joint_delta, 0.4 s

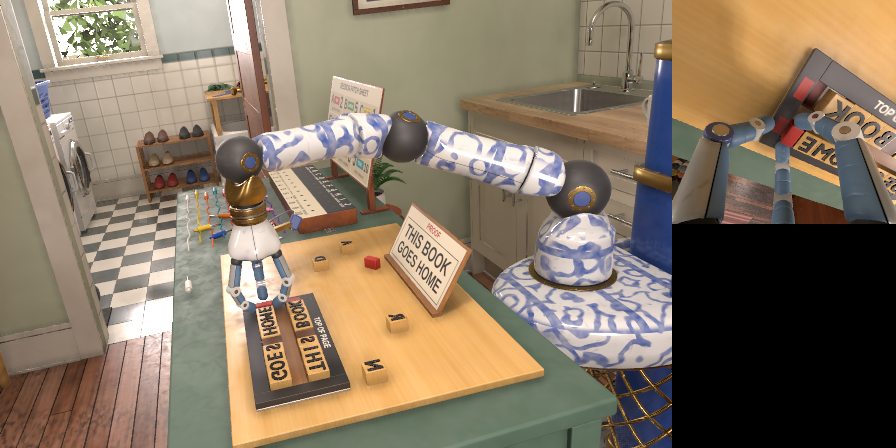R joints 26 68 74 55 -63 92 -65, 640 2 41, 0 -1 -100, -1 100 -1, 30, tips 0 -21 145, 21 10 146, -22 10 146. Torso joints 412. Base. Camera 645 862 480, -16 -92 -35, -97 21 -11

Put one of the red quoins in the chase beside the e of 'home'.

R503499500503501500499513t500492502i505505501m497504501 B500500500
